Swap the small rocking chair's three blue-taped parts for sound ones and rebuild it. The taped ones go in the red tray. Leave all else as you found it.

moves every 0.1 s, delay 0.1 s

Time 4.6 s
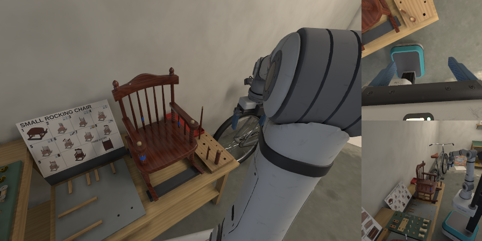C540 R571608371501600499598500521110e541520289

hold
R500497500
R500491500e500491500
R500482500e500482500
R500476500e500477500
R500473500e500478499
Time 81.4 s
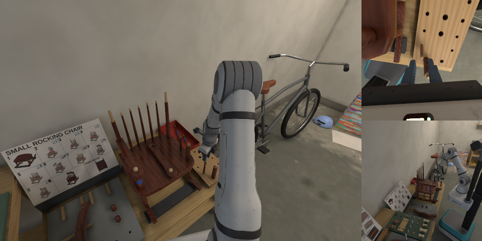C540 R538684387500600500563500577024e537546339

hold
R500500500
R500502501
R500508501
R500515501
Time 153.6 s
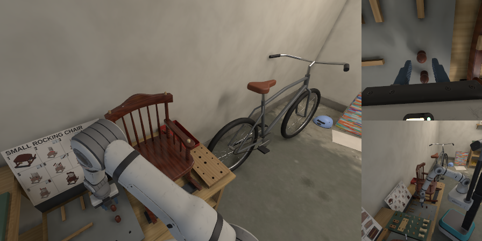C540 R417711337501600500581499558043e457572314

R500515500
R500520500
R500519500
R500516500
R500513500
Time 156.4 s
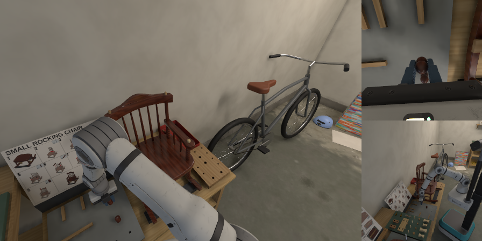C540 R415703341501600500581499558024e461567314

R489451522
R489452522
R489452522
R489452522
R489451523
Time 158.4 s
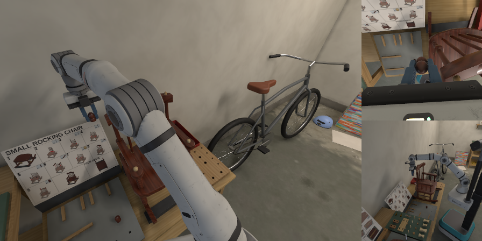C540 R415602380502600500582499558024e484546317

R535465506
R530480504500500500500
R522497502
R512507501
R504508500
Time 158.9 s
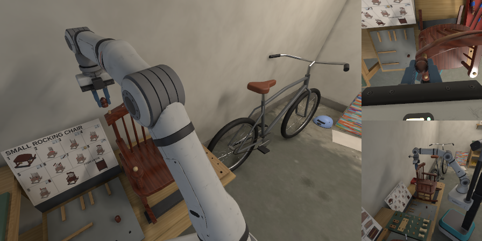C540 R430591383501600500582499558024e493539315

R500507500
R500505500
R500503500
hold
hold
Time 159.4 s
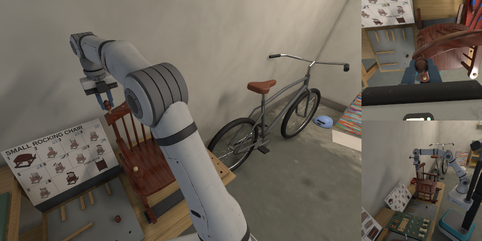C540 R430594383501600500582499558024e493539315

hold
R500505500
R500511500
R500514500
R500513500
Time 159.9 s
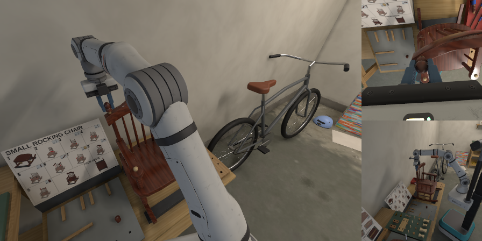C540 R430598383501600500581499558024e493539315

R500513500
R500512500
R500513500
hold
hold
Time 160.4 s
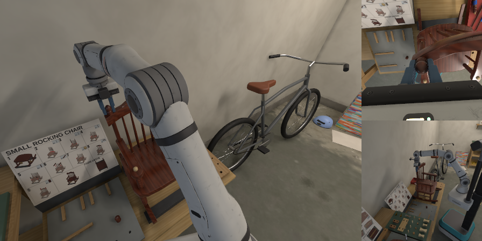C540 R430600383501600501581499558024e493539315

hold
R500503501
R499496501
R500495500
R500495499
hold
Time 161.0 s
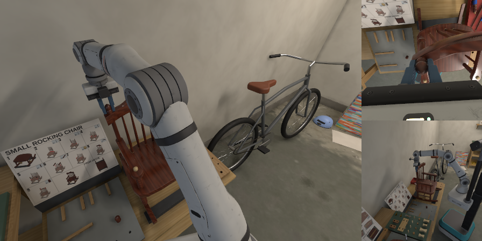C540 R430599383501600500581499558024e493539315

hold
R500501500
R501503499500500500516
R501503499
hold
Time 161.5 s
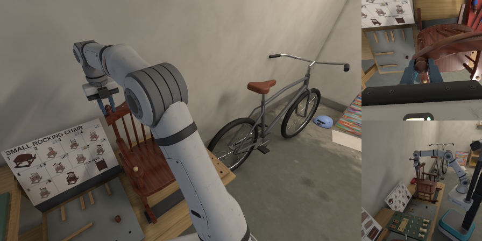C540 R430600383501600500581499558035e493539315

hold
R500499500
R500489500
R499478500
R497468500
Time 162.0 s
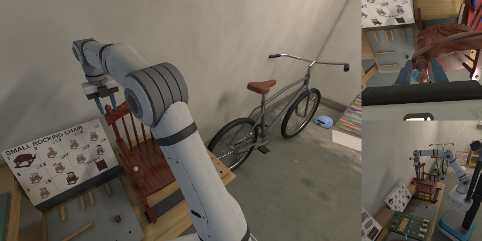C540 R430595383501600500581499558040e493539315

R491467501500500500503
R475482500
R460504497499499499500
R455524492
R460535487
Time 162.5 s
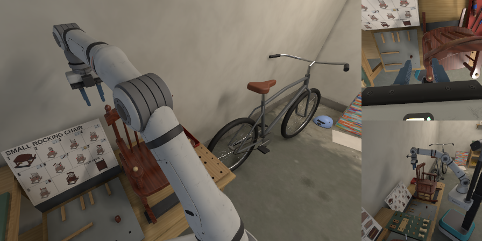C540 R417591381502600500581499559043e483548319

R471541481
R479545477
R486547476500500500500
R492547475
R497548474
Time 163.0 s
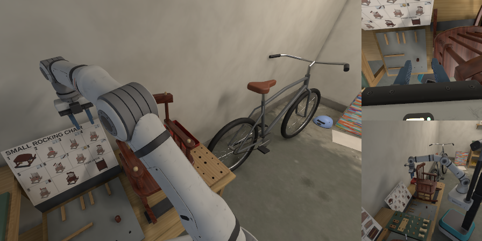C540 R406614370502600500581498559043e478548314

R500549473
R502548474
R505548474
R508548475
R510547474
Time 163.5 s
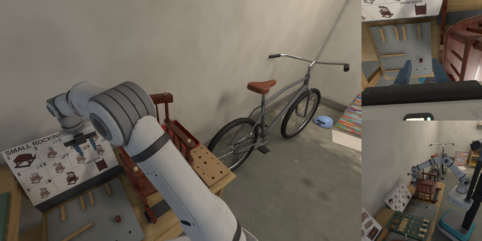C540 R407640357502600500581498559043e477546309

R511547475
R512547475500501501500
R514547475
R515546475
R515546475
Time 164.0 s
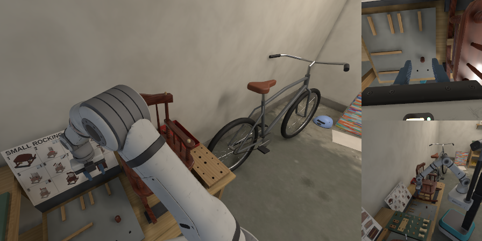C540 R414665344501600500581499558043e474547307

R515547475
R515547475
R516547476
R515546476
R515546476
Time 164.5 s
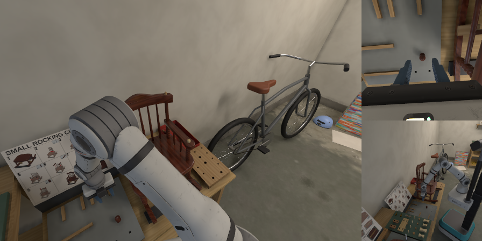C540 R422690331501600500581499558043e467554307

R514547479
R512545483
R508538489
R504527495501500501500
R501514499
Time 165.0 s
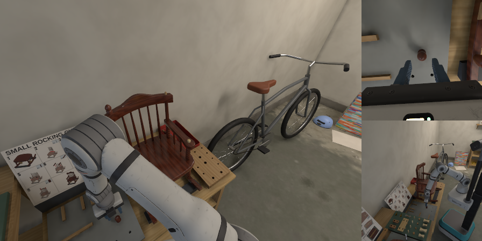C540 R427710324501600500581499558043e458566309

R500505500500500500500
hold
hold
R500507500
R500514500
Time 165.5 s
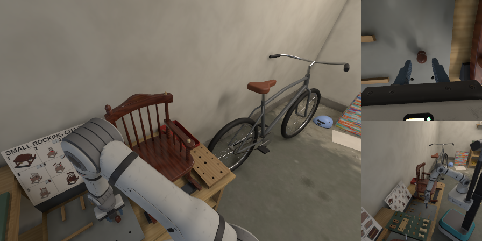C540 R426713324501600500581499559043e457568309

R500519500
R500519500
R500517500
R500513500
R500507500
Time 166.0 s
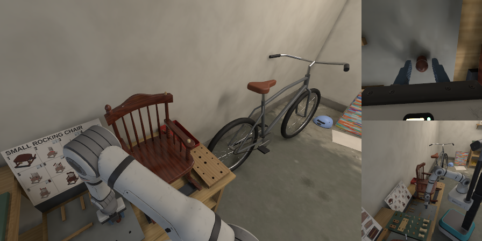C540 R427722324501600500581499559043e454575311

hold
hold
R500499500500500500460
R500500500500500500460
R500500500500500500460
R500500500500500500464
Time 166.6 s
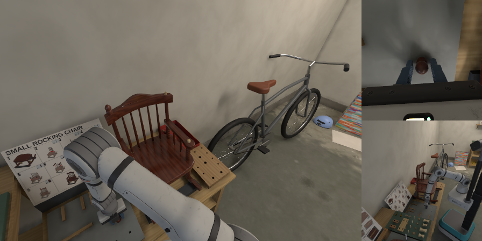C540 R427722324501600500581499559028e453576311

hold
hold
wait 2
R500489500
R500478501
R496467507
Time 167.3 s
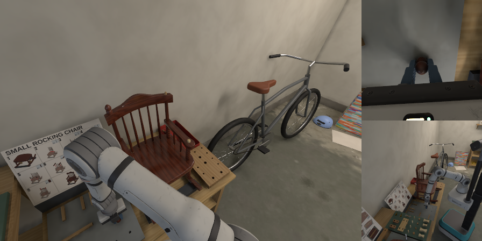C540 R426719324501600500581499559024e455572310

R492462514
R487458523
R485457528
R484457532
R484457533
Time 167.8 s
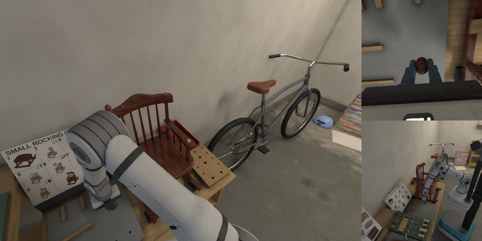C540 R421699334501600500581499558024e464560311

R483458533
R483458533
R483459534
R483458534
R484458534500500499500
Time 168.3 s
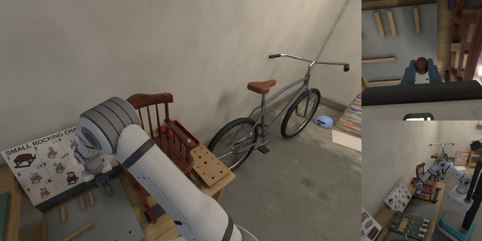C540 R412677352501600500581499558024e469556314

R485458534
R487458534
R489457534
R492456534
R496456534
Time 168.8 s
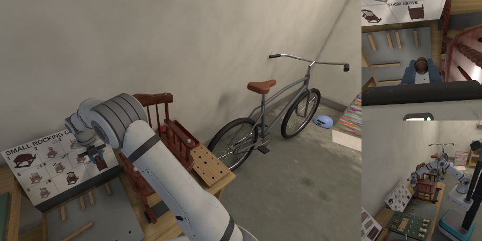C540 R405654369502600500581498558024e472557319

R500456534501500500500
R504456533
R509456533
R514456533
R519457533
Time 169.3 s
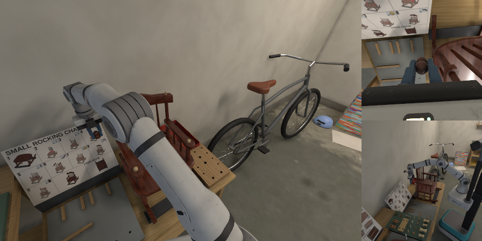C540 R407631387502600501581498558024e475560326

R522459531
R526461530501500500500
R529463529
R533464528
R536467527500500501500
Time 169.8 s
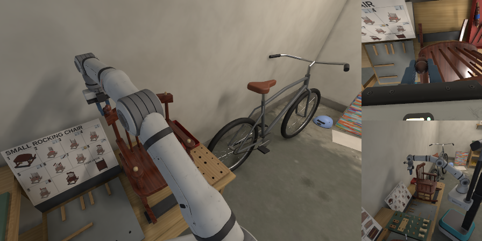C540 R420610402502600501582498558024e481562333

R540469525
R543471523
R545474522
R547477520
R550480517
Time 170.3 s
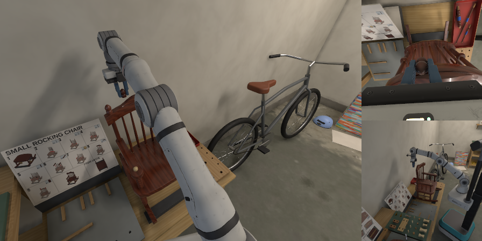C540 R442595415500600501582499558024e492560340

R551481515
R553484512
R554488509
R555492505
R553497502499500499500
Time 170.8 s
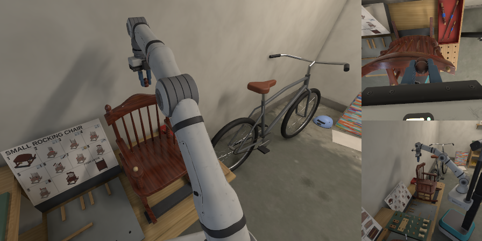C540 R469587422500600501582499558024e506551338

R543506499
R529514498
R515514497
R505510499
R500507500
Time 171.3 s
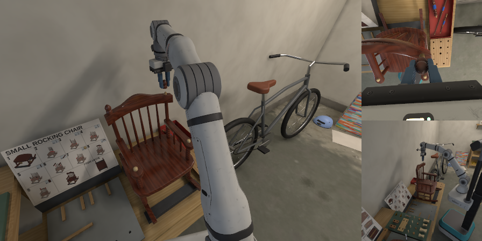C540 R485592421501600500581499558024e514544334

R499507500
hold
hold
hold
R500506500
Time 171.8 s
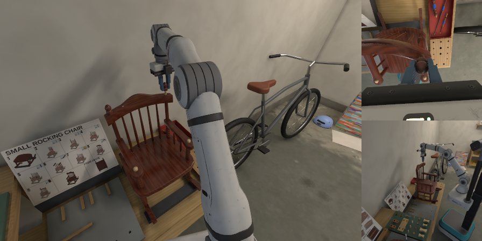C540 R485594422501600500581499558024e514544334

R501511500
R501514500
R500513500
R500513499
R500512499
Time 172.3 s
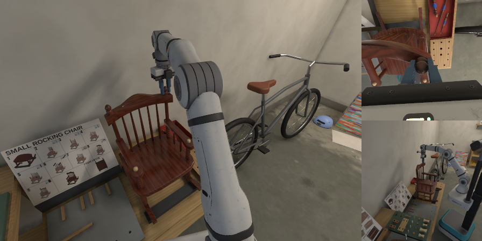C540 R485599422501600500581499558024e514544334

R500513500
hold
hold
hold
R500503501
R500496501
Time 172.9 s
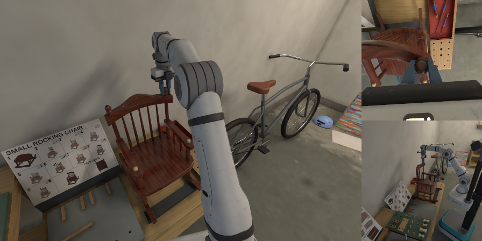C540 R485600422501600500581499558024e514544334

R500495501
hold
R500496499
hold
hold
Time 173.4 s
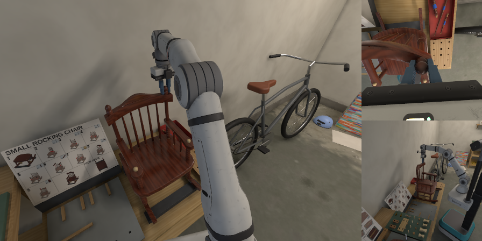C540 R485599422501600500581499558024e514544334

hold
R501501499
R501503499500500500516
R501503499
R500501500
hold
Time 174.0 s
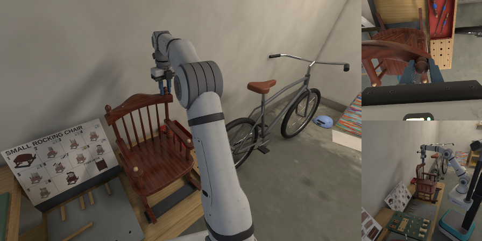C540 R485600422501600500581499558037e514544334

R500499500500500500540
R500491499500500500540
R500481499500500500540
R500472500500500500540
R501468498500500500540
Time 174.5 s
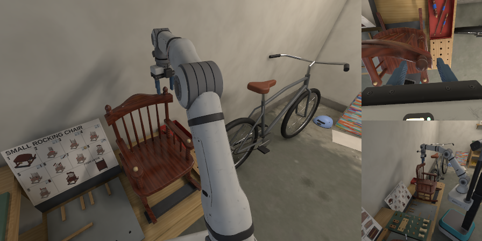C540 R485595422501600500582499558071e514544334

R505471487500500500535
R509477473
R514486461
R516493455
R516499455499500500500
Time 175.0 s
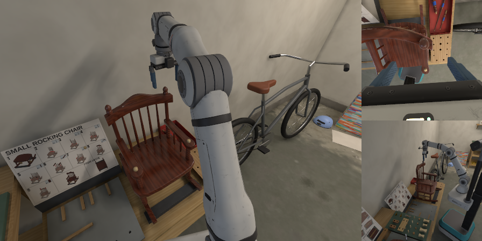C540 R490583410501600500582499558110e519533319

R514500458
R511501467
R508501477
R504500488
hold
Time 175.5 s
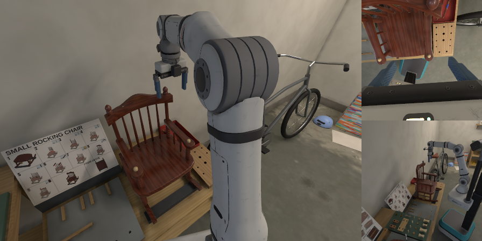C540 R496584393501600500581499558110e524525304

hold
hold
hold
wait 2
R501500500
hold
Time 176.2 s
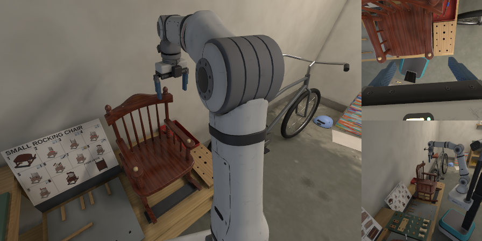C540 R496584392501600499581499558110e524525304

hold
hold
hold
hold
hold
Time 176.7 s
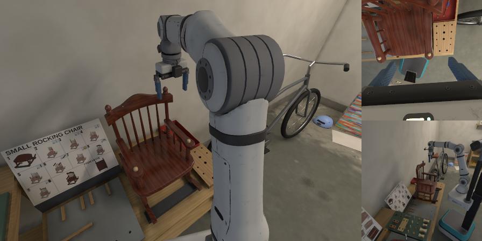C540 R496584392501600500581499558110e524525304

hold
hold
hold
hold
hold
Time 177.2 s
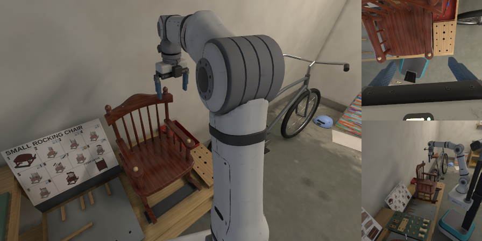C540 R496584392501600500581499558110e524525304

done
